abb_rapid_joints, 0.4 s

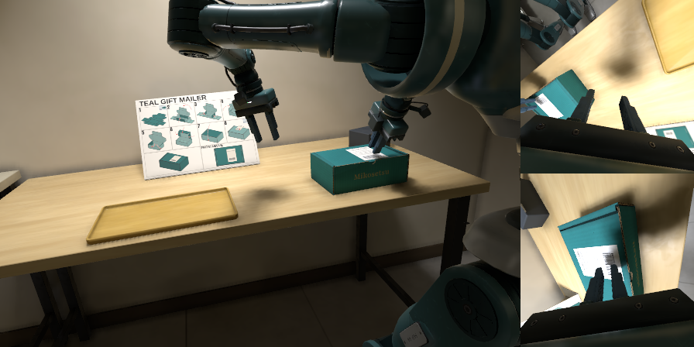R joints 89 9 -109 108 51 -78 16, 439 28 116, 52 3 -85, -85 -3 -52, 14. L joints 106 62 -116 91 111 -71 -20, 481 331 174, 1 -26 -97, 67 72 -18, 45. Torso joints 404. Base. Camera -390 519 380, 93 -17 -33, -21 -97 -8
T_ROB_R: MoveAbsJ [89.3,9.5,-109.4,108.1,50.8,-77.9,16.5], vmax, fine, tool0;
T_ROB_R: g_MoveTo 14.1;
T_ROB_L: MoveAbsJ [106.0,62.4,-116.1,90.7,111.2,-71.4,-19.7], vmax, fine, tool0;
T_ROB_L: g_MoveTo 45.4;
Set_torso [404.2];
Set_base [0.0,0.0,0.0];

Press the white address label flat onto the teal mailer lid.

T_ROB_R: MoveAbsJ [87.3,9.2,-110.8,107.0,48.4,-76.7,17.1], vmax, fine, tool0;
T_ROB_R: g_MoveTo 0.1;
